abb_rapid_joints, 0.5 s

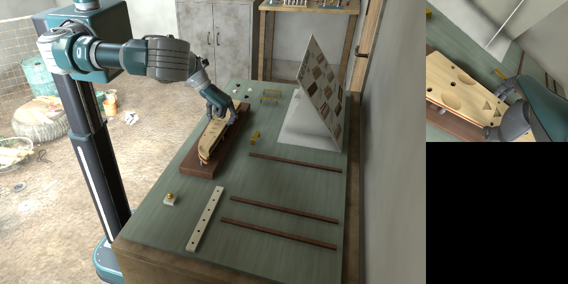R joints 95 8 -116 117 49 -82 119, 426 90 78, -2 -3 -100, 100 -1 -2, 54, tips 15 9 124, 24 78 125, 6 78 125, -10 43 56, -22 42 51. Torso joints 793. Base. Camera 747 -844 700, -29 76 -59, 94 32 -4
MoveAbsJ [94.9,8.4,-116.2,116.9,49.2,-82.0,119.0], vmax, fine, tool0;
g_MoveTo 53.9;
Set_thumb [15.2,8.9,124.4];
Set_index [23.7,78.1,125.2];
Set_middle [6.4,77.6,125.1];
Set_ring [-9.8,42.8,56.2];
Set_little [-21.8,42.1,50.9];
Set_torso [793.4];
Set_base [0.0,0.0,0.0];

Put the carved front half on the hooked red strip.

MoveAbsJ [94.1,8.2,-116.7,116.5,48.3,-81.8,119.2], vmax, fine, tool0;
g_MoveTo 55.4;
Set_thumb [15.1,7.4,124.4];
Set_index [23.6,79.6,125.2];
Set_middle [6.5,79.1,125.1];
Set_ring [-10.0,42.6,56.1];
Set_little [-21.1,41.3,51.6];
